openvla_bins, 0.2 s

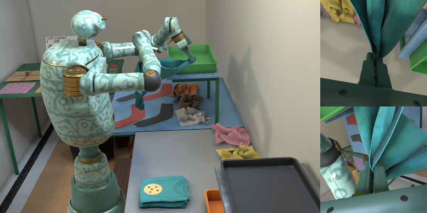R -78 -243 1968, 4 35 94, 4 94 -35, 4. L 166 -247 1960, 53 78 34, 1 -40 92, 3. Base. Camera 1027, -5 -92 -40

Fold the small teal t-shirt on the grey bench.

128 128 128 128 128 128 2 128 128 128 128 128 128 14 128 128 128
